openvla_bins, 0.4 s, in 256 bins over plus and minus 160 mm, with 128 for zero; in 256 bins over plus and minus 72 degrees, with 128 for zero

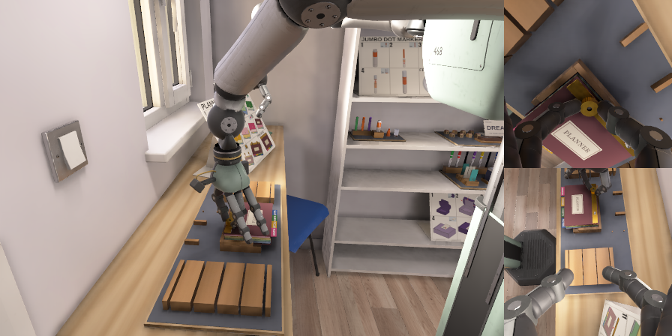R -5 -164 895, -5 97 -22, -100 -3 6, 31, tips 0 -25 145, 23 100 132, 0 24 147, -23 102 129. L -51 119 712, 1 92 39, -65 -29 70, 15, tips 0 19 144, 23 -95 136, 0 -14 146, -23 -95 136. Base. Camera 455, 0 -92 -38

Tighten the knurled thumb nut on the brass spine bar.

128 128 128 128 128 128 63 128 128 128 128 128 128 128 128 128 128 128 128 128 127 128 128 131 129 41 128 130 128 128 128 128 128 125 128 128 128 128 128 128 128
